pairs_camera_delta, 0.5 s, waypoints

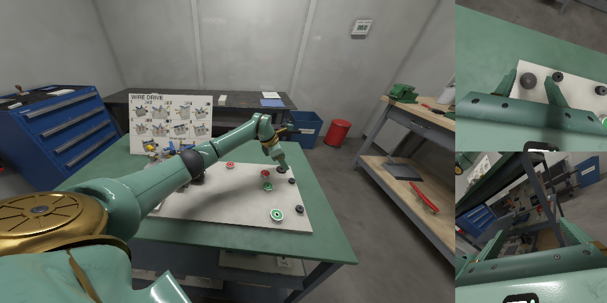R 335 586 314, -22 -51 83, 94 10 31, 110. L 237 45 641, 57 68 46, -4 59 -81, 58. Base. Head 40 36. Camera 1325, 0 -81 -59

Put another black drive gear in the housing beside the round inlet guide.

R: position x=+0 y=+0 z=+0 | L: position x=-2 y=+24 z=+19 rotation rx=+0.2 ry=-0.7 rz=-0.1 | base forward=+0 left=+0 turn_left=+0.0 | head pan=-0.1 tilt=+0.0
